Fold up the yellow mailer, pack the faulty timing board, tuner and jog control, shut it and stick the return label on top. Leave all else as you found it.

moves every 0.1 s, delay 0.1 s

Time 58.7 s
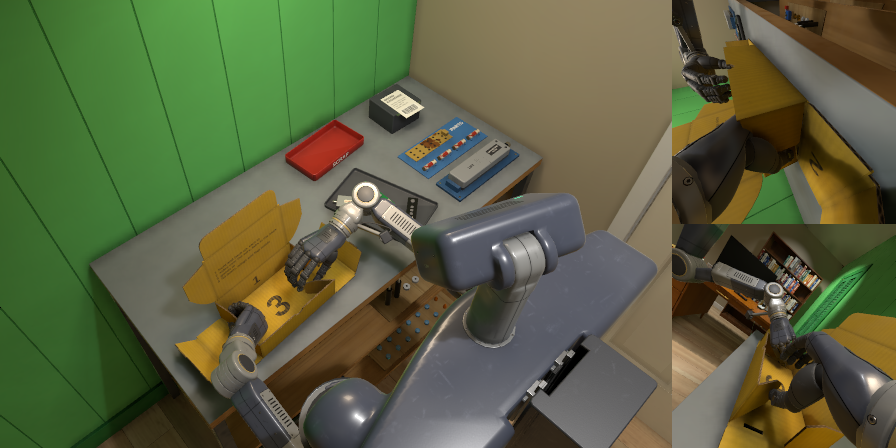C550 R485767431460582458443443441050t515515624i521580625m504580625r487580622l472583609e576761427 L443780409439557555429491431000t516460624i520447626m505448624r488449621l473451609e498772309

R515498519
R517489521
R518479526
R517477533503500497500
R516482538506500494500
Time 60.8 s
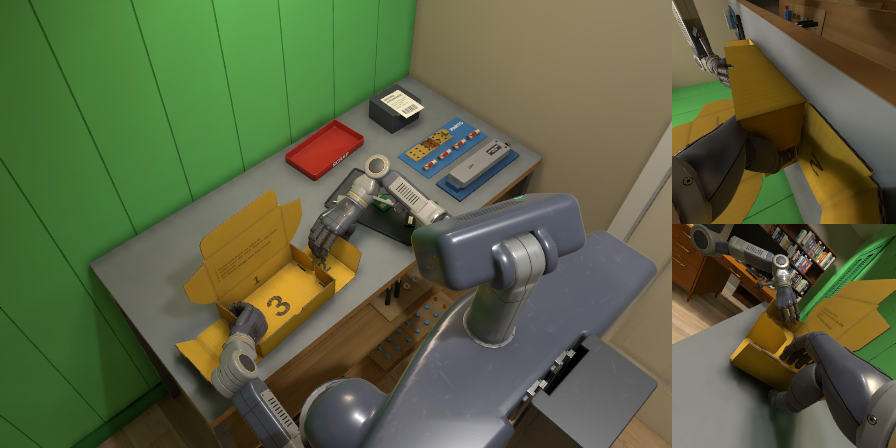C550 R497778457470590469437456435051t515514624i521580625m504580625r487580622l472583609e576753438 L443780409439557555429491431000t516460624i520447626m505448624r488449621l473451609e498773309

R494483494
R493479492
R491478489t500501501i500502500m500502500r500502500l500502500
R487477486501500499500
R484478483t501502500i500504500m500504500r500505500l500504500
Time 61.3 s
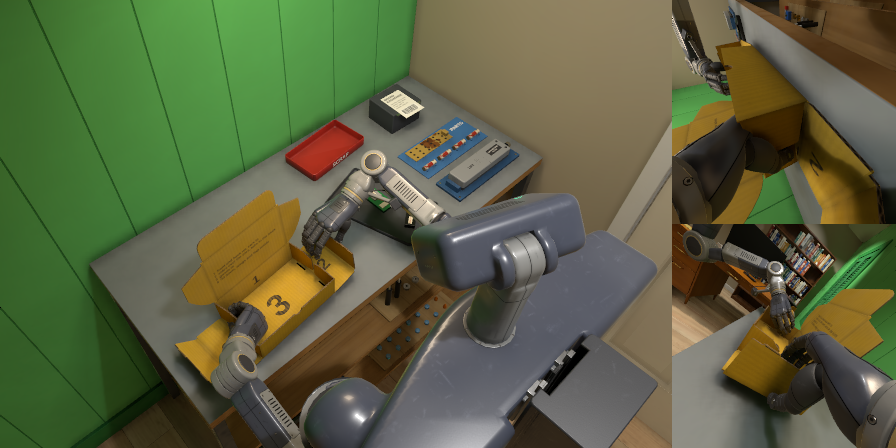C550 R493769454470590469437457435057t514508624i521580625m504581625r487580622l472583609e575752438 L443780409439556556428491431000t516460624i520447626m505448624r488449621l473451609e498773309

R481481480501500499500t501505500e493496503
R480485478501500498500i500503500m500503500r500504500l500503500e492496502
R480489477501500499500t501506500i500502500e491498500
R481493479r500501500
R488497487t501506500
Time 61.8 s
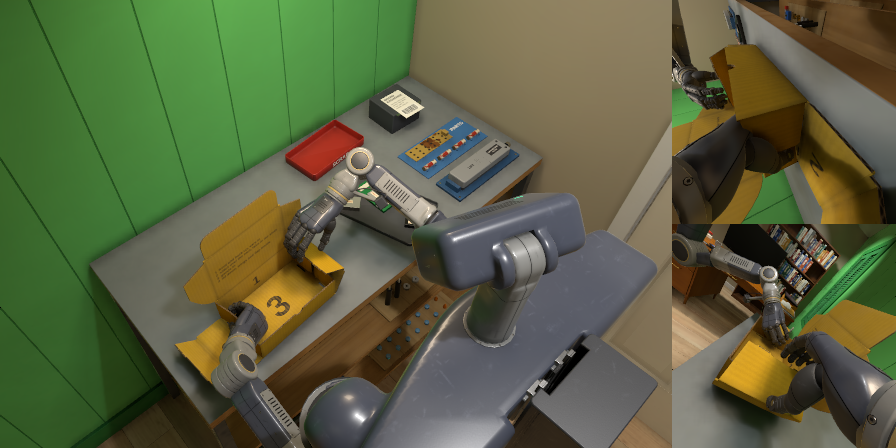C550 R483759443472592471436460434063t514507624i521585625m504585625r487586622l472589609e570750439 L443780409439557555429491431000t516460624i520447626m505448624r488449621l473451609e498772309

hold
Rt501504500
hold
Rt501502500
R502499501t501502500r500497500l500497500
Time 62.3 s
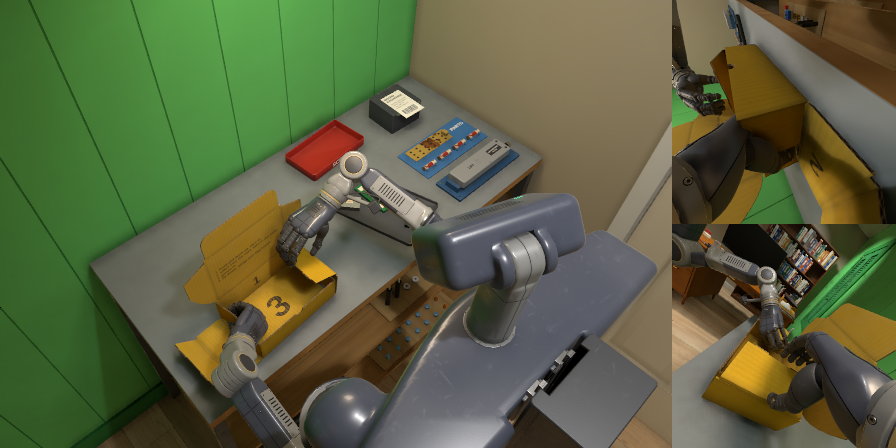C550 R481759441472591471436460434060t515510624i521585625m504585625r487586622l472589609e570750439 L443780409439557555429491431000t516460624i520447626m505448624r488449621l473451609e498773309

R513493514498500502500t500506500i500497500m500499500
R525487529496499504500t501510500i500495500m500497500r500495500l500495500
R534488538495499504500t501516499i500491500m500495500
R537494540496500503500t501519497i500489499m500493499
R538500540497500503500t499494500i499500500m500497500
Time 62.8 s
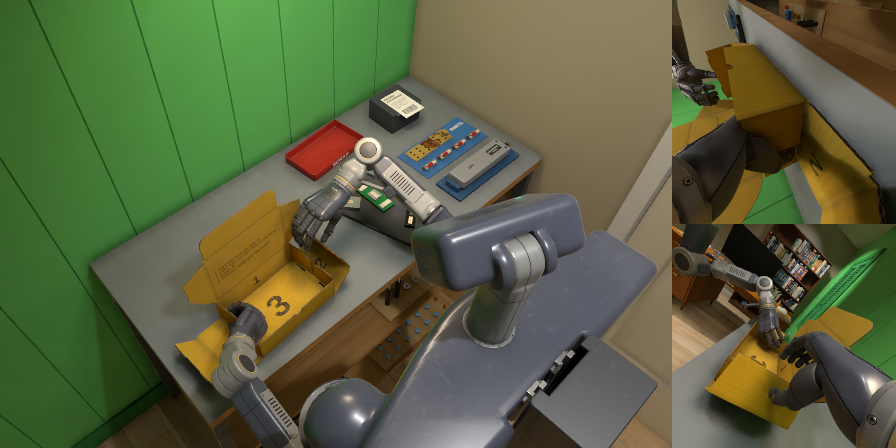C550 R493754454467588466439453436042t516523624i521578625m504581625r487581622l473583610e575748442 L443780409439557555429491431000t516460624i520447626m505448624r488449621l473451609e498773309

R536505538497500503500i500504500e514488512
R530516531497500502500
R521526522498500501500m500501500
R504530504497500503500
R488527488495500505500
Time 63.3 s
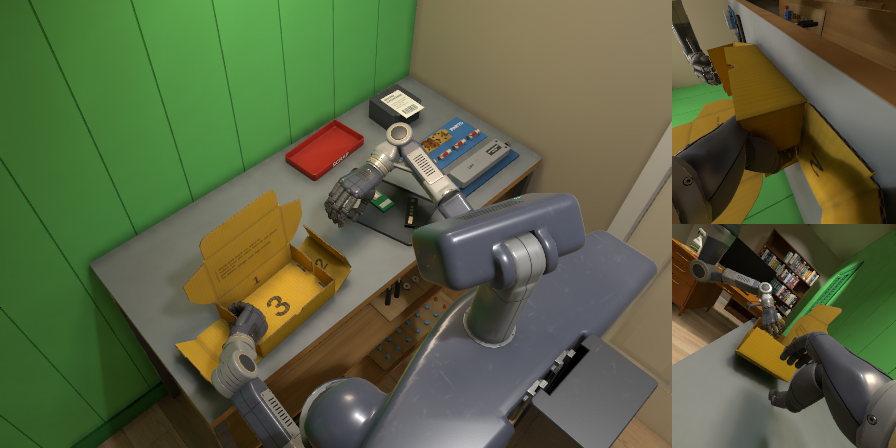C550 R509762471462584461442446439051t515514624i521580625m504580625r487581622l473582610e579745445 L443780409439557555429491431000t516460624i520447626m505448624r488449621l473451609e498773309

R479518478495500507500
R476507476495500510500
R476498475497499511500
R476494475499499510500
R475494475502500509500
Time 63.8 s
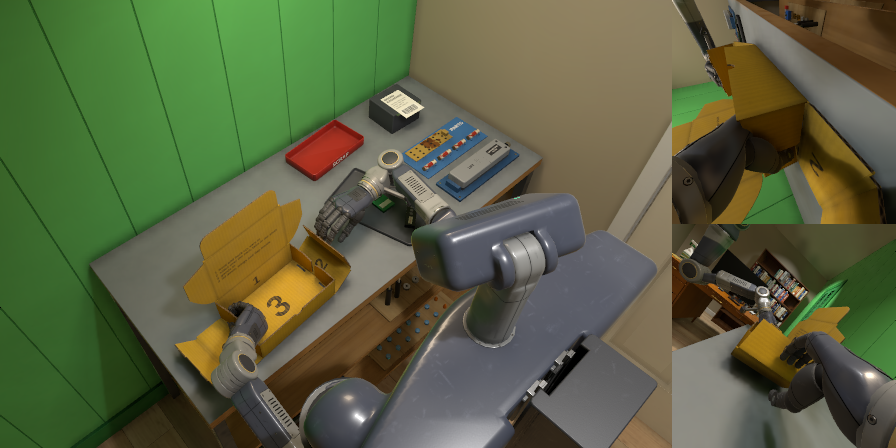C550 R497767459449573454453432444051t515514624i521580625m504580625r487581622l473582610e574753437 L443780409439557555429491431000t516460624i520447626m505448624r488449621l473451609e498773309

R474497476504500508500e497509489
R475500477505500507500
R478502479506500507500
R487502486
R495501494
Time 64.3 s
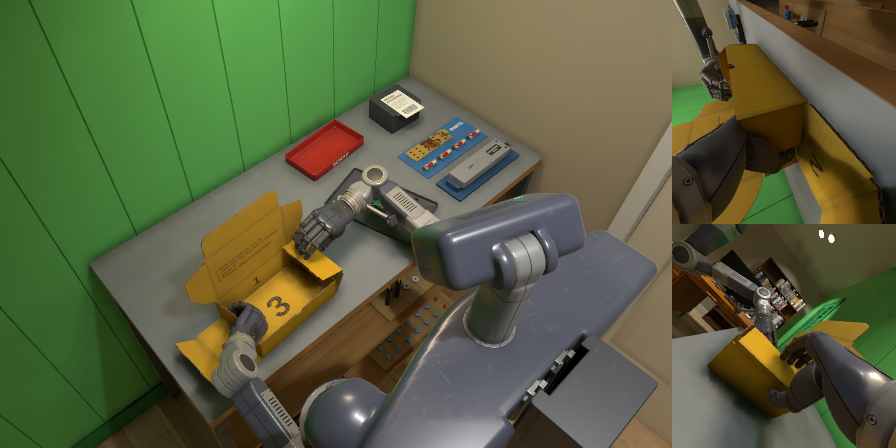C550 R485767448440569460462431438052t515513624i521580625m504580625r487581622l473582610e572757432 L443780409439557555429491431000t516460624i520447626m505448624r488449621l473451609e498773309

hold
hold
R492504493507502499500
R486507488514503498500t500502500r500497500l500498500
R488510489518504499500t501506500i500497500m500499500r500494500l500495500
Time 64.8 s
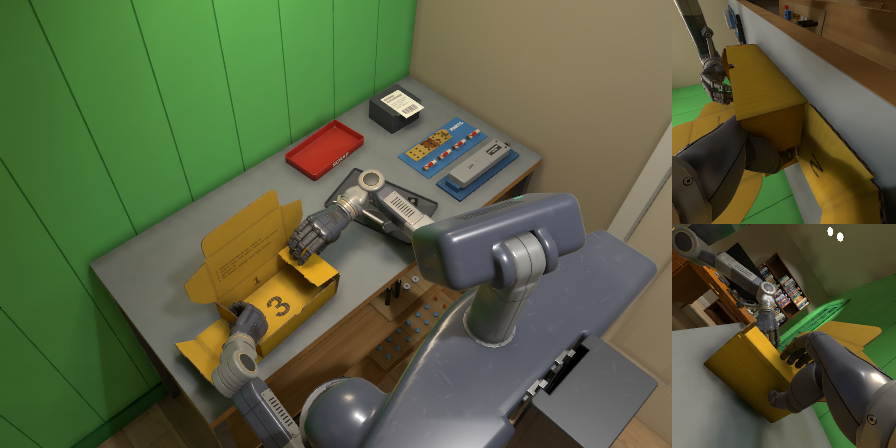C550 R481768446440574469460438432053t515513624i521581625m504580625r487580622l473582610e573759430 L443780409439557555429491430000t516460624i520447626m505448624r488449621l473451609e498773309

R493513494518505500500t501509500i500495500m500498500
R496512498515504501500t501507500
R497509499511503502500t500505500
R497509500508502502500
R498509500507502502500t500505500i500495500m500497500r500498500l500498500
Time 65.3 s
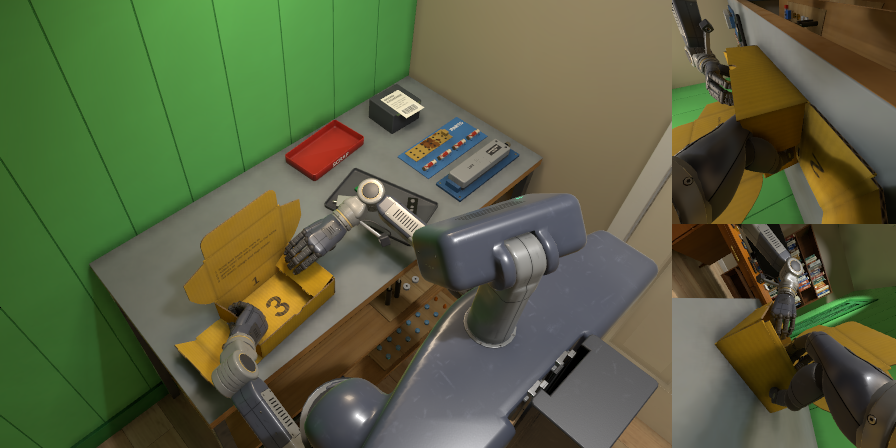C550 R480774446437577492456456422044t515518624i521578625m504578625r487575622l473578610e576762425 L443780409439556555429491430000t516460624i520447626m505448624r488449621l473451609e498773309

R499507500506502501500r500497500l500496500
R499504500505501501500t500505500i500495500m500497500r500497500
R499504500505501501500t501506499i500495499m500497500r500497500l500496500
R499504501505502501500t501507499i500494499m500497500r500497500
R499504501505502500500t501507499i500494499m500497500r500497500l500497500
